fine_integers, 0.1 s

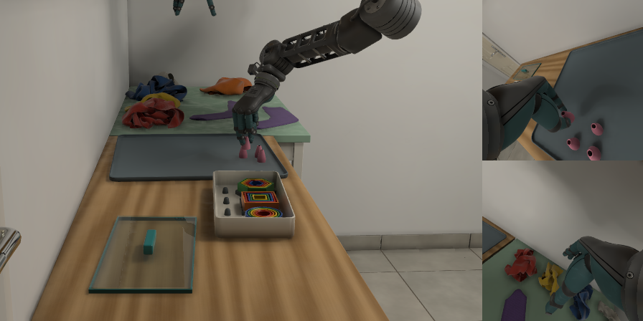R 432 -299 349, 1 1 -100, 100 0 1, 96, tips 15 -12 123, 21 106 124, 4 106 125, -13 107 122. L 326 283 67, 0 -1 -100, -72 -69 1, 6, tips 15 -29 124, 16 -56 126, 7 -44 65, -10 -42 58. Base. Camera 508 1805 447, -11 -96 -27, -99 11 2
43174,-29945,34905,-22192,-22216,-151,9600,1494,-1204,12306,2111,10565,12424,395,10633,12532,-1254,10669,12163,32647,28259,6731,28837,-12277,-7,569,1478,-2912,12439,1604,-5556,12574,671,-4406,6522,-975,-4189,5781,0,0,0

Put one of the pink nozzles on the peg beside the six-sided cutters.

43197,-29896,34927,-22196,-22216,-154,9600,1492,-1200,12307,2112,10562,12425,393,10631,12533,-1256,10666,12164,33977,32481,8288,29391,-10870,-3,0,1505,-3739,12243,1729,-4815,12348,665,-4400,6501,-974,-4226,5737,-1,3,0
